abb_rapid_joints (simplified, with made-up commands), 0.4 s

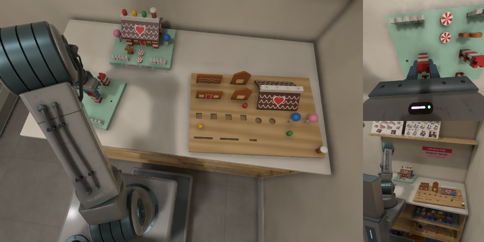R joints -19 37 18 108 -18 37 -124, 471 272 78, 1 1 -100, 13 99 1, 26. Torso joints 524. Base. Camera 144 -149 797, 34 5 -94, 13 -99 0
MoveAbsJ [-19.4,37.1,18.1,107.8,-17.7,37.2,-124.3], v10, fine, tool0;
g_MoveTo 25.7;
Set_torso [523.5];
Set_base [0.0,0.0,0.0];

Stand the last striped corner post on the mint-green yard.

MoveAbsJ [-19.7,37.8,17.7,107.9,-18.1,36.7,-123.9], v20, fine, tool0;
g_MoveTo 0.0;
